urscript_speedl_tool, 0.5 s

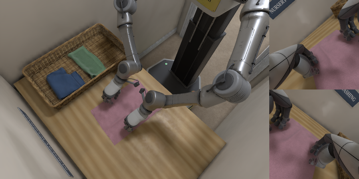R -65 1061 480, -1 100 -1, -76 -2 -65, 19, tips 15 32 135, 27 67 137, 7 68 136, -11 68 132. L 42 1060 340, -1 100 -2, 81 2 59, 16, tips 16 -34 135, 26 -67 137, 7 -66 136, -12 -69 132. Base. Camera 1089, 5 89 46, 100 -6 0

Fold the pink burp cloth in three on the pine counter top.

speedl(in_tool([-0.001, 0.020, -0.001, 0.01, 0.01, 0.00]), a=5) # right
rq_move(141) # right
set_thumb([0.001, -0.002, -0.001]) # right
set_index([-0.003, 0.004, -0.002]) # right
set_middle([0.000, 0.009, -0.001]) # right
set_ring([0.000, 0.005, 0.001]) # right
speedl(in_tool([-0.001, -0.016, 0.000, -0.02, 0.01, 0.00]), a=5) # left
rq_move(144) # left
set_thumb([-0.001, 0.008, -0.001]) # left
set_index([-0.003, -0.009, -0.003]) # left
set_middle([0.000, -0.008, -0.001]) # left
set_ring([0.000, -0.005, 0.001]) # left
set_base([0.000, 0.000, 0.000])
